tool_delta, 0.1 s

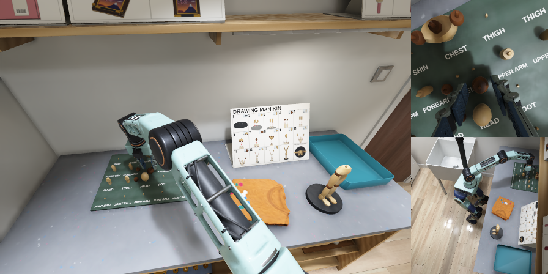R -272 654 591, 1 99 17, 100 0 -5, 42. Base. Head 3 39. Camera 1492, 0 63 78, 100 0 0

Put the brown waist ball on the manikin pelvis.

R497500517500500500500 B500500500 E501500
